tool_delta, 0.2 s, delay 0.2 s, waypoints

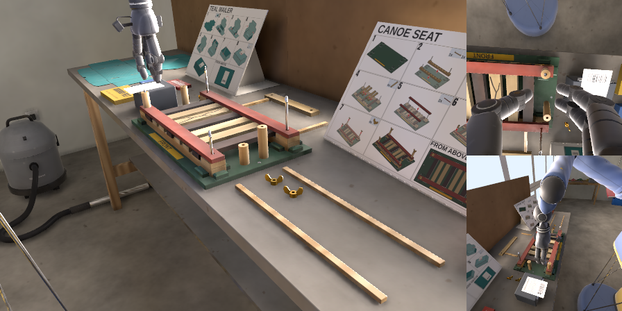R -254 274 1154, 0 100 0, -50 0 86, 43, tips 0 -33 177, 15 32 178, -15 32 178. Base. Camera 1244, -3 43 90, 100 8 0

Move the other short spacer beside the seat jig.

R531497514501501499499t500500500i500500499m500500500 B500500500
